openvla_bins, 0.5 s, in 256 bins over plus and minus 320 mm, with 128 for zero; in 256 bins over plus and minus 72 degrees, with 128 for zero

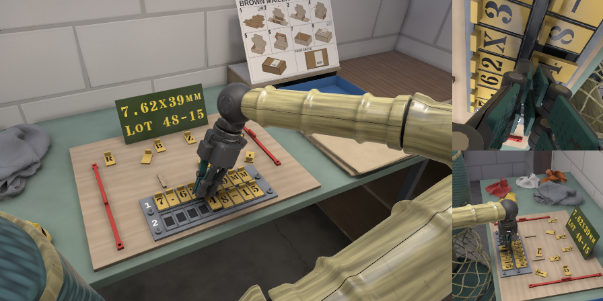R -51 93 803, -32 83 45, 45 55 -70, 5. Base. Camera 632, 2 -79 -61

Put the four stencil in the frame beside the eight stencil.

129 131 131 128 128 128 0 128 128 128
